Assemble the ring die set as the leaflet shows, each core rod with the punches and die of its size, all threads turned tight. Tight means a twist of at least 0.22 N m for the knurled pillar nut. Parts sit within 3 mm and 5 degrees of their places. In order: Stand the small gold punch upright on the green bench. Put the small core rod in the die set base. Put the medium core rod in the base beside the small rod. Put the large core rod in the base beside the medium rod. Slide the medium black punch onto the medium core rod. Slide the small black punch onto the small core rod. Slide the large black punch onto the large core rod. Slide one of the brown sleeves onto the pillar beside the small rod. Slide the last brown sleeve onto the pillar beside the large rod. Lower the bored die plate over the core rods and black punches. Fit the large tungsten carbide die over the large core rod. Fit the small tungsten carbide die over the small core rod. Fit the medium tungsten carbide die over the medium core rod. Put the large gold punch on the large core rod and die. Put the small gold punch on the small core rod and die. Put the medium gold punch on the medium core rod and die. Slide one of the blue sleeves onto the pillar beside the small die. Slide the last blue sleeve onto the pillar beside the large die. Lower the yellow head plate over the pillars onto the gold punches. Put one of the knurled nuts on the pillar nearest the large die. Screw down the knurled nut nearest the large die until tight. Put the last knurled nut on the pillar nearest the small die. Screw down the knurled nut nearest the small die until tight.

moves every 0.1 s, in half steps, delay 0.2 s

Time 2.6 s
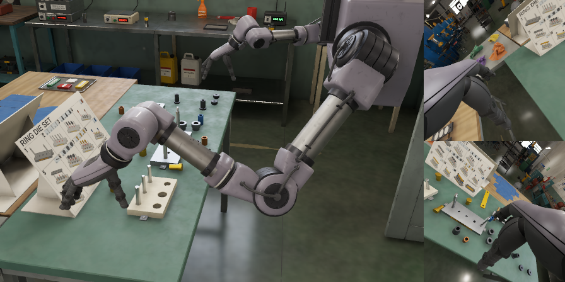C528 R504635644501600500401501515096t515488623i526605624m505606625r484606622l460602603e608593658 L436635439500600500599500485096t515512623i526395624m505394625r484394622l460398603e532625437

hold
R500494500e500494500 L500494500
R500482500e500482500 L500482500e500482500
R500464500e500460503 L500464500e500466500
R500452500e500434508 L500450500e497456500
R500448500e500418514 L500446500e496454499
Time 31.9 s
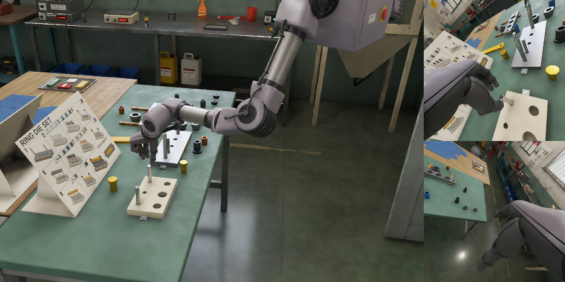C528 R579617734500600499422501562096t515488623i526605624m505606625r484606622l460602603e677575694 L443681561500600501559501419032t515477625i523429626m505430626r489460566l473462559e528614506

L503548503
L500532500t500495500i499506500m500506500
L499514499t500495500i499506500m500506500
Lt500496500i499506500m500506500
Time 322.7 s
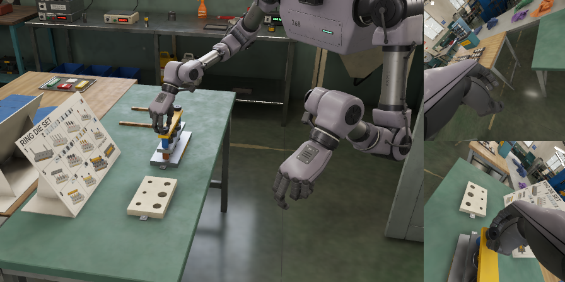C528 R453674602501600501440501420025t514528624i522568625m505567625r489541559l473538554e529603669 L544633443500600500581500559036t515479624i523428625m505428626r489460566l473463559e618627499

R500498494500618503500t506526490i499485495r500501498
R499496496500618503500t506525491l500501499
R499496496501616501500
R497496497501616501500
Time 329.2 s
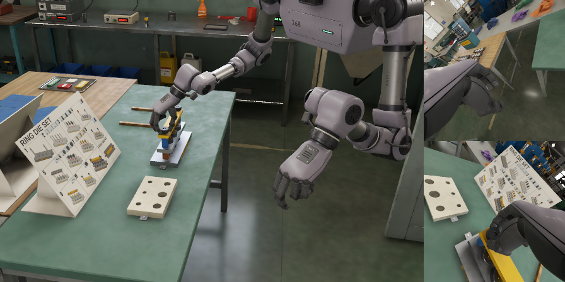C528 R453674602501600499405500469025t514528624i522568625m505568625r488541557l473538552e541613659 L544633443500600500581500559036t515479624i523428625m505428626r489460566l473463559e618627499

R500496500501612501500
R500496500501610501500r500501499l500501499
R499496501503610500500
R501496501503582500500
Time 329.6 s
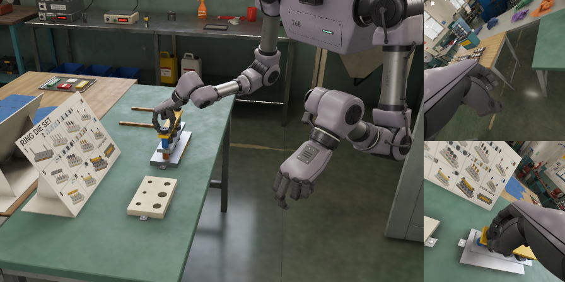C528 R453674602500600499407501536025t513528624i522568625m505568625r488542556l472539552e547625635 L544633443500600500581500559036t515479624i523428625m505428626r489460566l473463559e618627499

R501496501503542500500t510532487
hold
hold
R506496503503496497500t508528489i499486495m500482492
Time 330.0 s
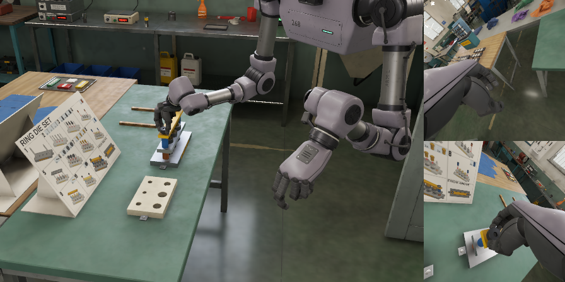C528 R452674601499600499439500579024t512528624i522566625m505569626r488543556l472540551e541628619 L544633443500600500581500559036t515479624i523428625m505428626r489460566l473463559e618627499

R506496503501484499500t504513496i499493498m500492497
R506496503501450499500t499500500i500499500m500499500
R506496503503414500500t499499500i500501500m500501500
R506498503503394500500t498499500
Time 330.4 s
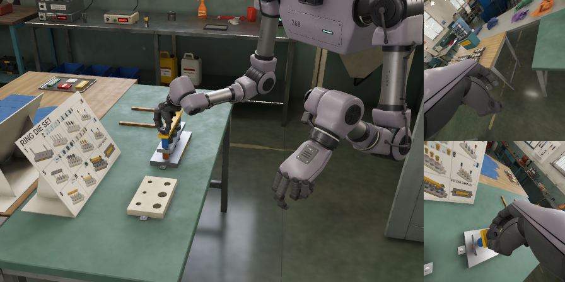C528 R452674601500600499436500577025t513528624i522566625m505569626r488543556l472540551e542628620 L544633443500600500581500559036t515479624i523428625m505428626r489460566l473463559e618627499

R504498501500394500500m500501500
R501498499499430501500t499499500i500499499m500502500
R501498499499472501500t500494500i500503500m500506500r500499502l500499501
Rt501492500i501506500r500499505l500499504
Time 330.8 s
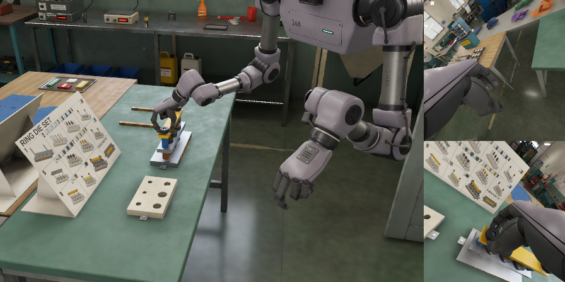C528 R453674602500600501401500515030t513525624i523570626m505571626r488543556l472540551e548624638 L544633443500600500581500559036t515479624i523428625m505428626r489460566l473463559e618627499

Rt502495500m500502499r500499505l500499504
Rt502503500i500498500m500496499r500498508l500498507
Ri500495500m500494500
Rt501505500m500495500
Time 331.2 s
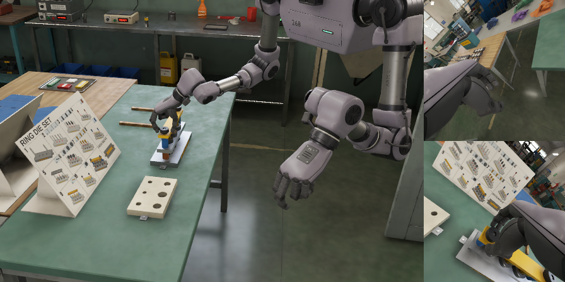C528 R453673602500600500400500509041t514519624i523575625m505575625r488542560l473539555e548622643 L544633443500600500581500559036t515479624i523428625m505428626r489460566l473463559e618627499

Rt501504500i500495500m500495500
Ri499495500m500499500
Rt500503501i500499500
Rt500500501
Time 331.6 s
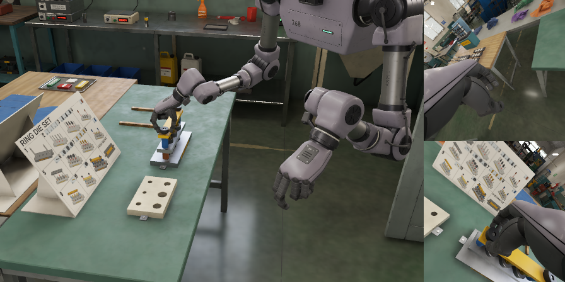C528 R453673602500600500400500509030t515525624i522569626m505570626r489540566l473537559e548622643 L544633443500600500581500559036t515479624i523428625m505428626r489460566l473463559e618627499

Rt501511497i499492498m500492497r500500499l500500499
Rt502524492i499485496m500486495r500500497l500500498
Rt503533486i498480494m500482493l500500497
R500500500500506500500t503531487r500500497
R500500500500532500500t503532487i498480494m500482493r500500497l500500498
R500498500500560500500l500500498
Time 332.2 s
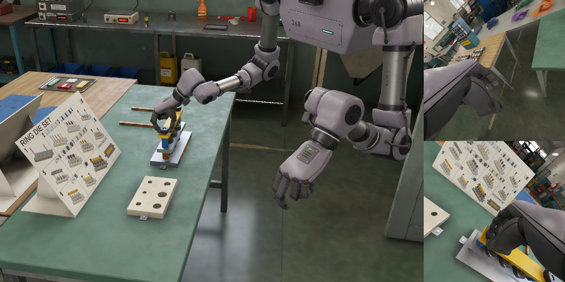C528 R453674602500600500400500509025t515528624i522568625m505568625r489540564l473537558e548622643 L544633443500600500581500559036t515479624i523428625m505428626r489460566l473463559e618627499

R500500500500574500500t505532487r500500497l500500498
R501500504500578500500
R501500507501580499500t511533487i499484495m500480492r500501497l500501498
R504500507501576499500
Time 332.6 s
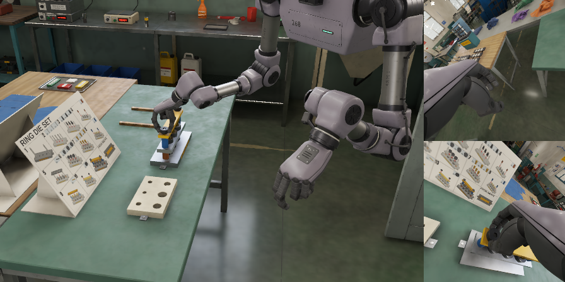C528 R452673601499600499409500542024t509528624i522565625m505569626r489540560l473537555e547626631 L544633442500600500581500559036t515479624i523428625m505428626r489460566l473463559e618627499

R506500506501550499500t515533487r500501498l500501498
hold
R507500507t516533486i499485494m500479491r500501499l500501499
hold
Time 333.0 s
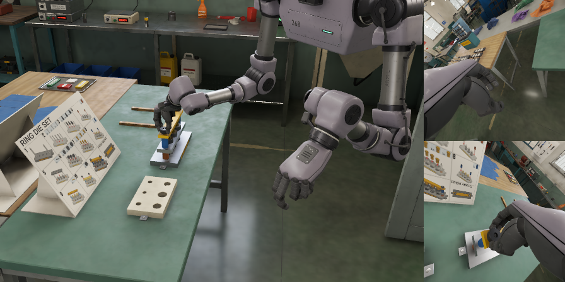C528 R452673601499600499438500578024t507528623i522564625m505569626r488541557l473538552e542629619 L544633442500600500581500559036t515479624i523428625m505428626r489460566l473463559e618627499

Rt512526491i499488496m500484494
R507500507501500499500t504509498i500496499m500494498
R507500507501488499500t499500500i500500501m500501500r500499500l500499500
R508502506501452499500t499500500i500501500
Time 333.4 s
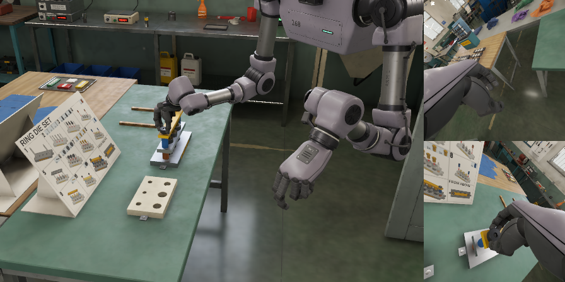C528 R452673601499600500439500579024t508528623i522565625m505569626r488542556l472539551e541629619 L544633443500600500581500559036t515479624i523428625m505428626r489460566l473463559e618627499

R507502504501416499500t500500499m500501500
R507502504501396499500t500500499i500500499m500501500
R504500501500398500500t500498500i500501500m500503500
R504498499500434500500t502493501i501505500m500506500r500499503l500500503
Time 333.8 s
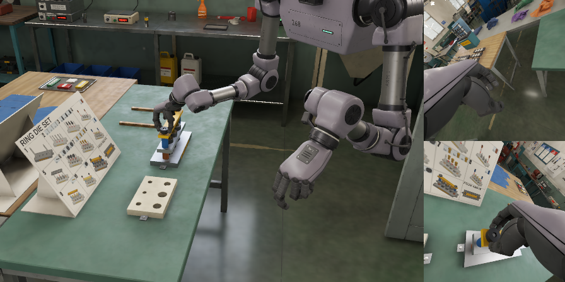C528 R452673601500600500417500555029t507525624i522568626m505571626r488541556l473538552e546627627 L544633443500600500581500559036t515479624i523428625m505428626r489460566l473463559e618627499

R503498497497474500500t505494501i501507499r500499505l500499505
R501500496497494500500t506496501m500502500r500500507
Ri500502499m500499499r500499506l500500504
Rt503503500i500498500m500497499r500500505l500500504
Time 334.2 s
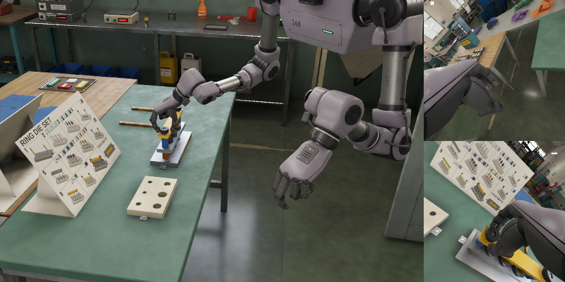C528 R453673601500600500401500510039t510520624i523573626m505576626r489540559l473538554e548623642 L544633443500600500581500559036t515479624i523428625m505428626r489460566l473463559e618627499

Rt502506500i500496501m500494500l500500503
Rm500495500
Rt500504500i500496500m500495500
Rt500504500i499494500m500499500
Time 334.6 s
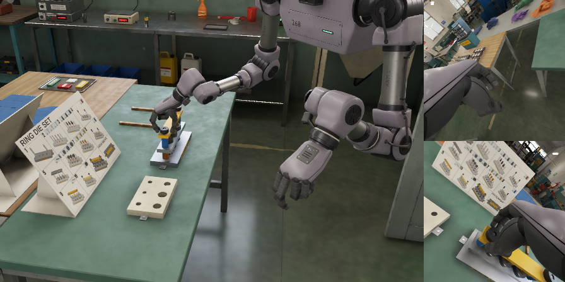C528 R453673601500600500400500510036t515522624i523574625m505573625r489540566l473537559e548623642 L544633443500600500581500559036t515479624i523428625m505428626r489460566l473463559e618627499

Rt500504500i499494500
Rt500501500i500499500
Rt501512497i500494498m500492498r500500499l500500499
Rt502522493i499488497m500487496r500500497l500500497
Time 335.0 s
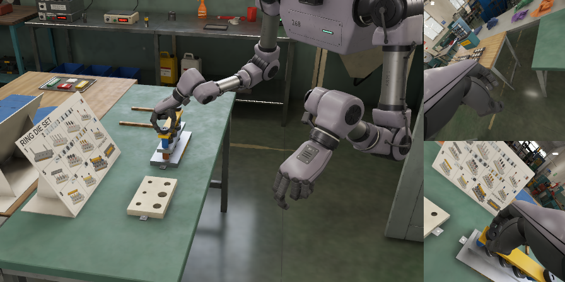C528 R453673601500600500400500510029t515526625i523570626m505571626r489540566l473537560e548623642 L544633443500600500581500559036t515479624i523428625m505428626r489460566l473463559e618627499

Rt503524492i499487496m500487495
R500500500500504500500t503525492i499485496m500486495r500500497l500500497
R500500500500524500500t503525491r500500497l500500498
R499500501500548500500t504528489i499484495m500485494l500500498
R499500501500562500500t505532487i499483494m500483493r500500497l500500498
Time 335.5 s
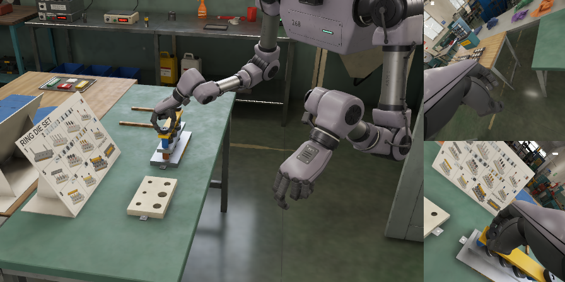C528 R453674601500600500401500510025t514528624i522568625m505569625r489540563l473537557e548623642 L544633443500600500581500559036t515479624i523428625m505428626r489460566l473463559e618627499

R499498501500560500500t508534486i499482494m500482493l500501498
R499498501501540499500t510534486r500501497l500501498
Rt512534486i499484495l500501498
R503500506m500481492r500501498l500501498
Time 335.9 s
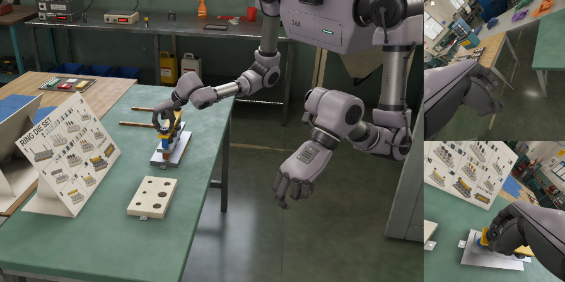C528 R453674601500600499411500546025t509528624i522567625m505569625r489540559l473538554e547627631 L544633443500600500581500559036t515479624i523428625m505428626r489460566l473463559e618627499

hold
R503500506501504501500
R503500506500522500500t510534485r500501499l500501499
R503500506500542500500
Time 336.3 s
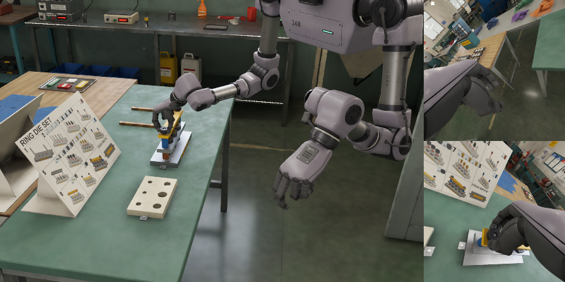C528 R452673601500600500414500552024t512528624i522566625m505569626r488542557l472539551e546627628 L544633443500600500581500559036t515479624i523428625m505428626r489460566l473463559e618627499

R501500507501554499500
R504500510501552499500
R505500509501536499500t512534486i499487496m500479492
hold
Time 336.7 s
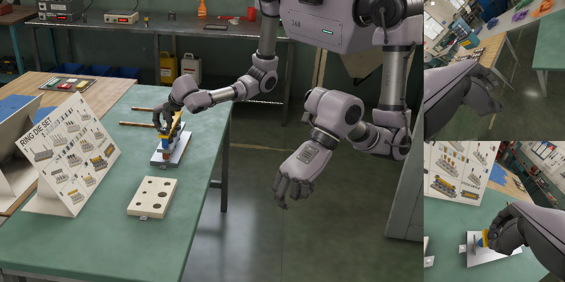C528 R452673600499600499428500570024t511529624i522564625m505570626r488543556l472540551e543628622 L544633442500600500581500559036t515479624i523428625m505428626r489460566l473463559e618627499

hold
Rt504530487m500478491
Rt502523491i499491497m500483493
Rt500508498i500497499m500494498
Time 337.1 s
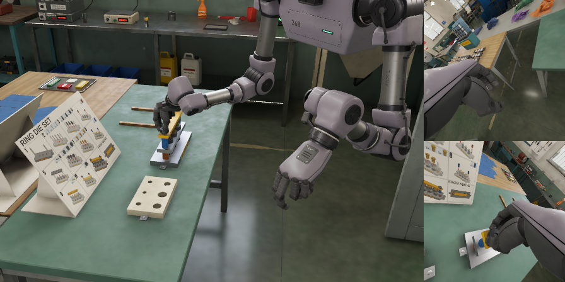C528 R451673600499600499440500580020t519531624i522563624m505571626r488543556l472540551e541629619 L544633442500600500581500559036t515479624i523428625m505428626r489460566l473463559e618627499

Rt500499500i500501500m500501500
hold
Rm500501500
Rt499500500i500499500m500501500
Rt499499499i500500499m500503500
Rt497493500i500505500m500506500r500499503l500499502
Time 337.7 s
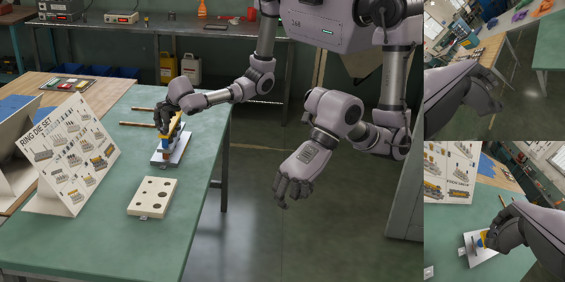C528 R452673601499600500440500580026t520528624i522567625m505572626r488543556l472540551e541629619 L544633443500600500581500559036t515479624i523428625m505428626r489460566l473463559e618627499

Rt496488500i501510500m500508500r500498506l500499504
Rt495489500i501510500m500504499r500497507l500499505
Rt498495500i500504500r500499506l500499505
Rt499500500m500498499r500500504l500499504
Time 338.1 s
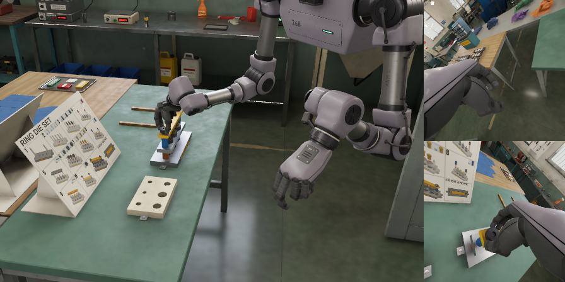C528 R453673602500600500441500580038t517521624i523573625m505578626r488541559l472539552e541629619 L544633443500600500581500559036t515479624i523428625m505428626r489460566l473463559e618627499

Rm500498500l500499503
Rm500498500l500499502
Rr500500501
Rl500500501
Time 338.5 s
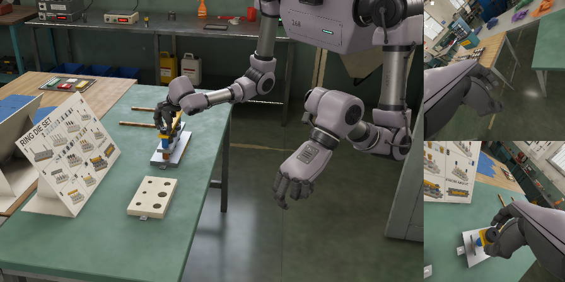C528 R453673601500600500440500580045t515517624i523577625m505577625r489540565l473537559e541629619 L544633443500600500581500559036t515479624i523428625m505428626r489460566l473463559e618627499

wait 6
R500498500t500496500i500504500m500504500
R500496500t500495500i500505500m500505500
R500494500
hold
R501496501
R501498501500492500500
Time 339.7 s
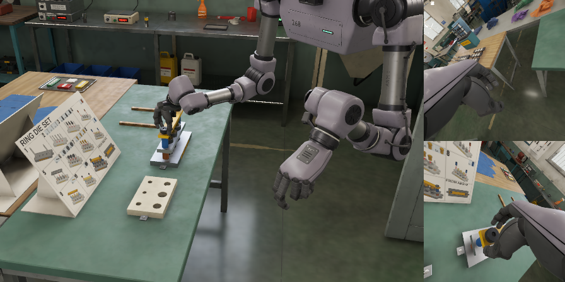C528 R453673601500600500440500580053t515513624i524581625m505581625r489540566l473538560e541629619 L544633443500600500581500559036t515479624i523428625m505428626r489460566l473463559e618627499

R500498500500454500500
R500500500501412499500
R503500503501388499500
R501496501500390500500
